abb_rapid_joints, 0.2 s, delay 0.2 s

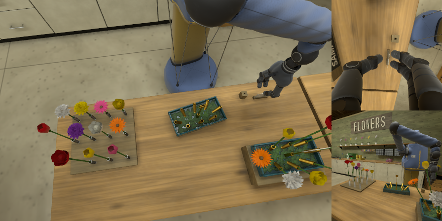R joints 115 16 -117 115 -63 15 16, 643 26 929, -1 -1 -100, -99 16 1, 20, tips 0 -22 177, 15 20 178, -15 21 178. Torso joints 642. Base. Camera 869 -557 1711, -33 11 -94, 33 95 -1
MoveAbsJ [115.3,16.0,-116.5,114.6,-63.4,14.6,15.5], vmax, fine, tool0;
g_MoveTo 20.0;
Set_thumb [0.0,-22.0,176.8];
Set_index [15.2,20.5,178.1];
Set_middle [-15.2,20.5,178.2];
Set_torso [641.6];
Set_base [0.0,0.0,0.0];

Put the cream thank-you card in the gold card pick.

MoveAbsJ [111.4,11.2,-116.3,112.2,-62.1,11.0,19.5], vmax, fine, tool0;
g_MoveTo 19.9;
Set_thumb [0.0,-22.1,176.7];
Set_index [15.2,19.9,178.0];
Set_middle [-15.2,20.0,178.1];
Set_base [0.0,-0.1,0.0];
